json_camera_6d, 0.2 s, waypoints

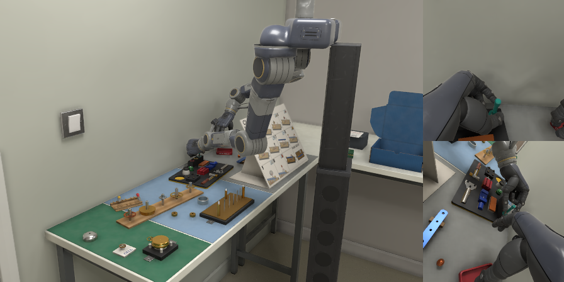R 66 -4 1955, -2 95 30, -64 22 -74, 95, tips 15 -8 124, 24 102 125, 6 102 125, -10 40 66, -21 39 59. L -59 47 1863, 18 41 89, 94 18 -28, 9, tips 15 -30 124, 15 -64 125, 7 -43 71, -10 -41 64, -22 -40 57. Base. Camera 666, 2 -95 -30
{"right": {"position": [0.066, -0.004, 1.955], "rotation": [0.769, 0.204, -0.606, -0.639, 0.217, -0.738], "gripper": 0.095, "thumb": [0.015, -0.008, 0.124], "index": [0.024, 0.102, 0.125], "middle": [0.006, 0.102, 0.125], "ring": [-0.010, 0.040, 0.066], "little": [-0.021, 0.039, 0.059]}, "left": {"position": [-0.059, 0.047, 1.863], "rotation": [0.274, -0.894, 0.355, 0.944, 0.179, -0.278], "gripper": 0.009, "thumb": [0.015, -0.030, 0.124], "index": [0.015, -0.064, 0.125], "middle": [0.007, -0.043, 0.071], "ring": [-0.010, -0.041, 0.064], "little": [-0.022, -0.040, 0.057]}, "base": [0.000, 0.000, 0.000]}

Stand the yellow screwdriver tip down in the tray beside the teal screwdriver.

{"right": {"position": [0.066, -0.004, 1.955], "rotation": [0.769, 0.204, -0.606, -0.639, 0.217, -0.738], "gripper": 0.095, "thumb": [0.015, -0.008, 0.124], "index": [0.024, 0.102, 0.125], "middle": [0.006, 0.102, 0.125], "ring": [-0.010, 0.040, 0.066], "little": [-0.021, 0.039, 0.059]}, "left": {"position": [-0.059, 0.046, 1.863], "rotation": [0.274, -0.894, 0.355, 0.944, 0.179, -0.278], "gripper": 0.009, "thumb": [0.015, -0.030, 0.124], "index": [0.015, -0.064, 0.125], "middle": [0.006, -0.043, 0.073], "ring": [-0.010, -0.041, 0.065], "little": [-0.021, -0.040, 0.059]}, "base": [0.000, 0.000, 0.000]}
